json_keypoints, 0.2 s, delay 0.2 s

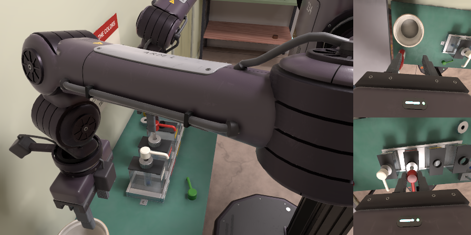R 470 85 923, 0 0 -100, -2 -100 0, 25. L 484 406 993, 0 0 -100, 0 -100 0, 51. Base. Camera 285 657 1434, 16 -76 -63, -98 -21 0
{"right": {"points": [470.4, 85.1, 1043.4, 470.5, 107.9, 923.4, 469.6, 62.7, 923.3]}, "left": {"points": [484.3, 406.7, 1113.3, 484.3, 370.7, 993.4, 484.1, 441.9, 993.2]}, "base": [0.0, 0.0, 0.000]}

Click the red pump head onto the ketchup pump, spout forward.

{"right": {"points": [470.3, 85.7, 1040.9, 470.3, 96.1, 920.9, 470.0, 75.3, 920.9]}, "left": {"points": [484.1, 406.8, 1113.3, 484.2, 370.9, 993.4, 483.9, 442.1, 993.2]}}
